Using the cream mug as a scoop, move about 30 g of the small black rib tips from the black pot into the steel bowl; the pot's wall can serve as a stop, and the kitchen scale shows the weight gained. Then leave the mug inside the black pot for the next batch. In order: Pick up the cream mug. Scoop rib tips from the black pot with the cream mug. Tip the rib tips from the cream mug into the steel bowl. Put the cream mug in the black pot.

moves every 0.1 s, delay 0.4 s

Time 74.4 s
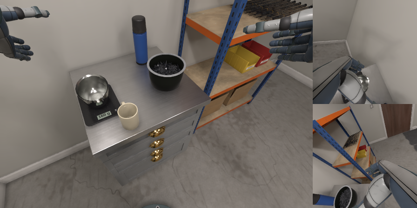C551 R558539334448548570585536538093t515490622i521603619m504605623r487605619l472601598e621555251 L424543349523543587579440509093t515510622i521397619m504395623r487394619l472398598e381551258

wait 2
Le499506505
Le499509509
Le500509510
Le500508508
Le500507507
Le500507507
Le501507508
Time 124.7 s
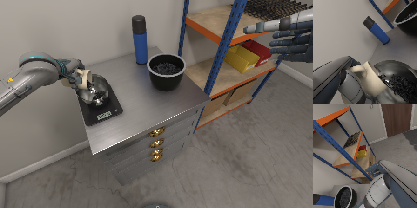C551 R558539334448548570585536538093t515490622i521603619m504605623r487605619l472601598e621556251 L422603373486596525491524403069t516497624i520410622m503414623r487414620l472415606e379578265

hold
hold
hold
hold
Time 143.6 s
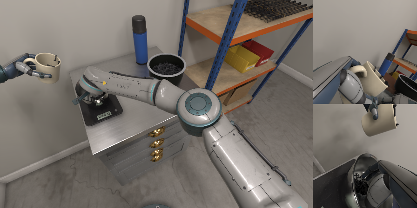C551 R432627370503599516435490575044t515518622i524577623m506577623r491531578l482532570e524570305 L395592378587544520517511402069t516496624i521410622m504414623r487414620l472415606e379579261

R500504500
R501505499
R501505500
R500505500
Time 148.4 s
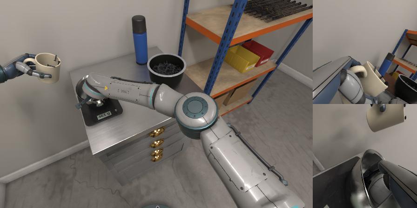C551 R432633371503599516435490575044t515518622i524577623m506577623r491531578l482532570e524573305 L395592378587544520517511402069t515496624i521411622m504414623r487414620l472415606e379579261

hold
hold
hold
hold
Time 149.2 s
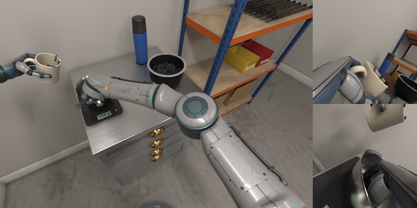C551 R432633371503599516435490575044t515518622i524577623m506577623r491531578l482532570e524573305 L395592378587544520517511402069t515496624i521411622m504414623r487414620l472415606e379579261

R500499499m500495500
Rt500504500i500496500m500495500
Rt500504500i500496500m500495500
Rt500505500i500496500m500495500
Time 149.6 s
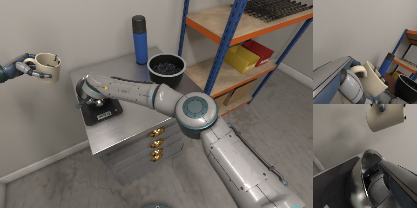C551 R432633370503599516435490575040t515520622i524575623m506575623r491531578l482532570e524573305 L395592378587544520517511402069t515496624i521411622m504414623r487414620l472415606e379579261

Rt500505500i500496500m500495500
Rt500505500i500496500m500495500
Rt500505500i500496500m500495500
Rt500506500i500496500m500494500
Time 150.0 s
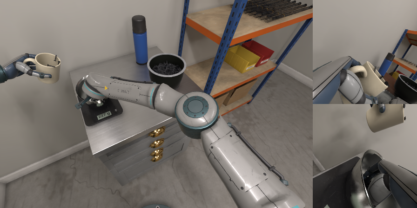C551 R432633370503599516435490575030t515524622i524570623m506569623r491531578l482532570e524572305 L395592378587544520517511402069t515496624i521411622m504414623r487414620l472415606e379579261

Rt500505500i500496500m500495500
Rt500506500i500495500m500494500
Rt500505499i500495499m500494499
Rt500505499i500495499m500494499
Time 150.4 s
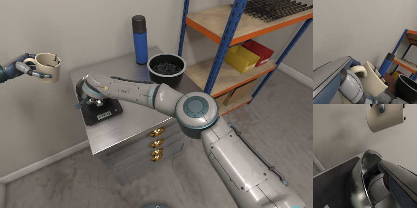C551 R432633370503599516435490575020t515530622i524565623m506563623r491531578l482532570e524572305 L395592378587544520517511402069t515496624i521411622m504414623r487414620l472415606e379579261

Rt500506499i500496499m500494499
Ri500499500m500495500
Rt500504500m500496500
Rt500505500m500496500
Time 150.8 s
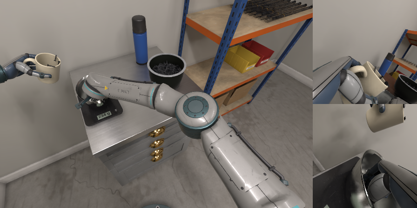C551 R432633370503599516435490575008t515535622i524560622m506557623r491531578l482532570e524572305 L395592378587544520517511402069t515496624i521411622m504414623r487414620l472415606e379579261

Ri500496499m500495500
Rt500505500i500495499
Rt500506500
Rt500506499i499495498
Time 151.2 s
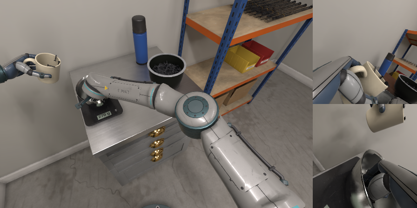C551 R432633370503599516435490575001t515539622i524559622m506552623r491531578l482532570e524572305 L395592378587544520517511402069t515496624i521411622m504414623r487414620l472415606e379579261

Rt500506499i499495499
hold
Ri500498499
Ri500496498
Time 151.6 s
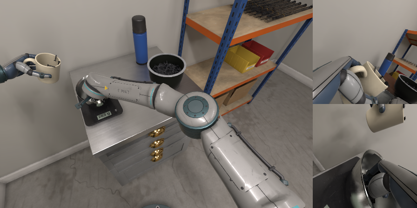C551 R432633370503599516435490575000t515542623i524556621m507549624r491531578l482532570e524572305 L395592378587544520517511402069t515496624i521411622m504414623r487414620l472415606e379579261

Rt500505498i500499500m499497499
Rt500510496i499498499m499495498r500499497l501500498
Rt500511495i499498499m499494497r500499496l502499496
Rr500499496
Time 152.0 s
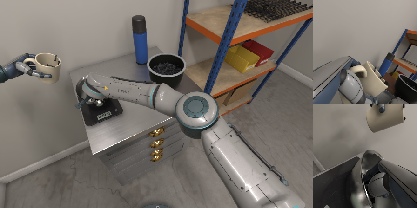C551 R432633370503599516435490575000t516544623i524552621m507549624r491531578l482532570e524572305 L395592378587544520517511402069t515496624i521411622m504414623r487414620l472415606e379579261

Rr500499496l502499496
Rr500499496l501499496
Rr500499496l501499496
Rr500499496l501500497
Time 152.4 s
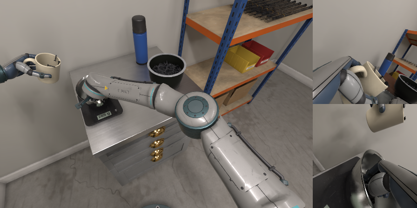C551 R432633370503599516435490575000t517546622i524554621m506546623r491531576l483531568e524572305 L395592378587544520517511402069t515496624i521411622m504414623r487414620l472415606e379579261

Rr500499496l501500498
Rr500499496l500500498
Rr500499496l500500498
Rr500500496l500501499
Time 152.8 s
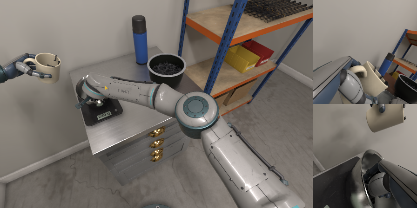C551 R432633370503599516435490575000t517546622i525554621m506546622r492530572l483530563e524572305 L395592378587544520517511402069t515496624i521411622m504414623r487414620l472415606e379579261

hold
hold
Rr500500497l501500500 Lt505446481i499529499r501506500
hold
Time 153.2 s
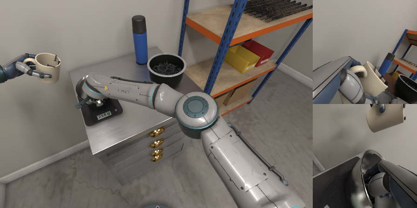C551 R432633370503599516435490575000t517546622i525554621m506546622r492528568l483530560e524572305 L395592378587544520517511402069t515496624i521411622m504414623r487414620l472415606e379579261

hold
Rr500501498
hold
hold
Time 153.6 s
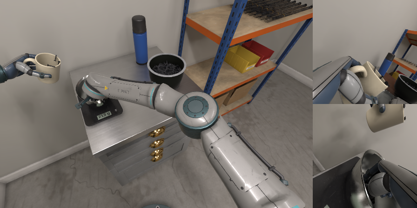C551 R432633370503599516435490575000t517546622i525554621m506546622r492529567l483531559e524572305 L395592378587544520517511402069t516496624i520410622m504414623r487414620l472415606e379579261

hold
hold
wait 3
Lt503446481l501502500
hold
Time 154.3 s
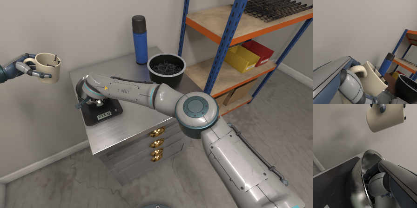C551 R432633370503599516435490575000t517546622i525554621m506546622r492529566l483531558e524572305 L395592378587544520517511402069t516496624i520410622m504414623r488414620l472415606e379579261

hold
Ll501497499
hold
Li500529499r500505500l500496499
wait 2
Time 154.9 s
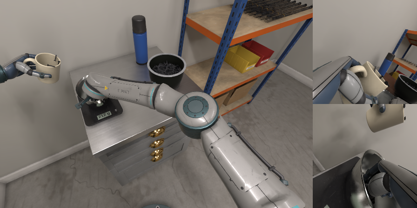C551 R432633370503599516435490575000t517546622i525554621m506546622r492529566l483531558e524572305 L395592378587544520517511402069t516496624i520410622m503414623r488414620l473415605e379579261

hold
hold
R501496500
R501491500
R500487500
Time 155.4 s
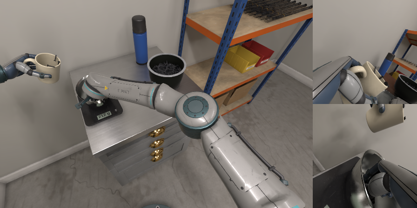C551 R432633370503599516435490575000t517546622i525554621m506546622r492529566l483531558e524572305 L395592378587544520517511402069t514496624i520410622m504414623r487413620l473411604e379579261

R500485500
R500483500
R500483499
R500483499
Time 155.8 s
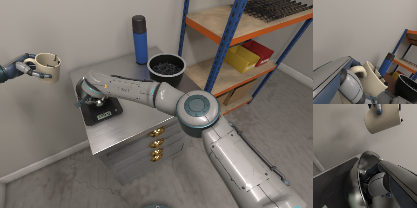C551 R433630370503599516435490575000t517546622i525554621m506546622r492529566l483531558e524571305 L395592378587544520517511402069t514496624i520410622m504414623r487413620l473411604e379579261

R500484500
R500487500t499506497m500500499
R500490499t499502498i499496499m500503499r499500500l500500502
R500494499i499497500r499500501l500500504 Lt506446482l499500500
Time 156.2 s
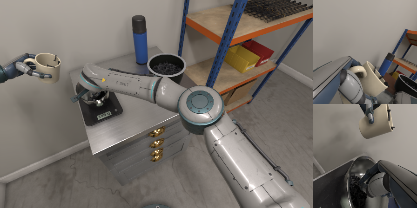C551 R432623370503599516435490575000t517546622i525554621m506546622r492529566l483531558e525568305 L395592378587544520517511402069t514496624i520410622m504414623r487413620l473411604e379579261

Rt499500499i499498500m499503501r499500502l500500505
Rm499502501r500501504l500501506
Rt500501499r500501504l500501505
Rl500501504
